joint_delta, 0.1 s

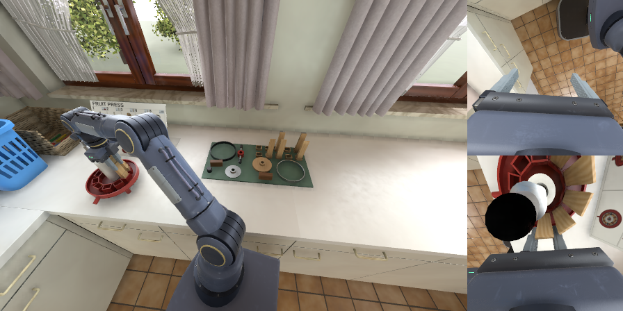R joints 6 43 -8 52 -14 82 -20, 597 -360 152, 0 0 -100, 18 -98 0, 27. L joints -17 21 12 59 -23 109 -82, 451 162 384, -1 0 -100, -97 26 1, 110. Torso joints 582. Base. Head -74 46. Camera -4 -78 663, 19 -67 -72, -96 -28 0

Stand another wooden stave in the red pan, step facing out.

R501501500507500491501473 B500500500 E500500
